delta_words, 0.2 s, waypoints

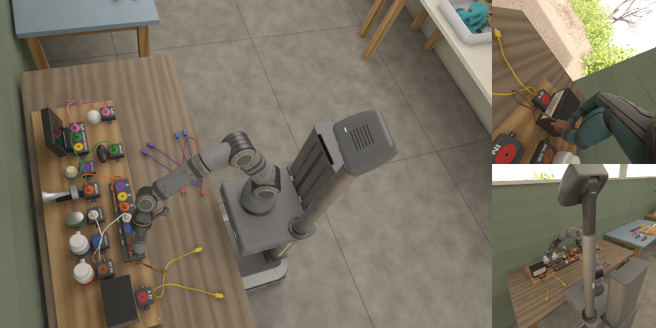R -127 1352 376, -27 96 -2, 8 0 -100, 4, tips 13 27 104, 15 49 105, 6 37 53. Base. Camera 1556, 15 87 47, 98 -17 0

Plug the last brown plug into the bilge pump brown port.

R left 57 down 16 near 12 tipnear 1 tipleft 10 close 4t502516494i502485494m500500500 B500500500
